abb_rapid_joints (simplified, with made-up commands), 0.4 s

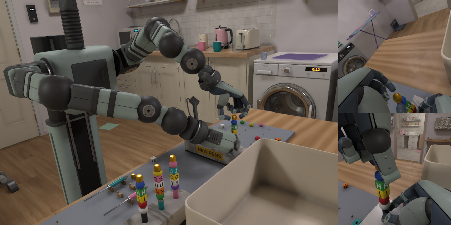R joints 91 10 70 60 15 -4 -18, 663 92 67, -6 74 -67, 100 8 0, 1, tips 12 29 104, 13 48 106, 5 37 55, -9 36 49. L joints 118 -7 45 53 71 -11 29, 662 105 141, 21 -14 -97, -54 -84 1, 15, tips 14 -20 90, 14 -58 91, 5 -36 62, -8 -34 55. Torso joints 643. Base. Camera 1002 -510 410, -66 68 -32, 74 67 -8
T_ROB_R: MoveAbsJ [91.3,10.1,70.1,60.2,15.2,-3.7,-18.2], v10, fine, tool0;
T_ROB_R: g_MoveTo 1.0;
T_ROB_R: Set_thumb [12.1,29.0,104.1];
T_ROB_R: Set_index [13.3,48.0,105.6];
T_ROB_R: Set_middle [5.1,37.2,54.8];
T_ROB_R: Set_ring [-8.5,35.8,48.6];
T_ROB_L: MoveAbsJ [117.9,-7.1,45.0,53.4,71.5,-11.4,29.4], v10, fine, tool0;
T_ROB_L: g_MoveTo 15.2;
T_ROB_L: Set_thumb [13.8,-19.6,90.1];
T_ROB_L: Set_index [14.1,-58.5,91.4];
T_ROB_L: Set_middle [5.3,-36.4,62.1];
T_ROB_L: Set_ring [-8.4,-33.8,55.2];
Set_torso [642.6];
Set_base [0.0,0.0,0.0];

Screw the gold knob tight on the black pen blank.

T_ROB_R: g_MoveTo 0.0;
T_ROB_R: Set_thumb [13.2,33.1,103.0];
T_ROB_R: Set_index [13.6,43.8,104.4];
T_ROB_R: Set_middle [5.2,37.2,56.8];
T_ROB_R: Set_ring [-8.5,35.1,50.3];
T_ROB_L: MoveAbsJ [116.8,-9.4,44.0,49.8,73.2,-13.1,29.9], v40, fine, tool0;
T_ROB_L: g_MoveTo 10.8;
T_ROB_L: Set_thumb [13.8,-20.4,91.1];
T_ROB_L: Set_index [14.2,-56.8,91.3];
T_ROB_L: Set_middle [5.3,-36.8,63.1];
T_ROB_L: Set_ring [-8.4,-33.8,56.2];
Set_base [0.0,0.1,0.0];
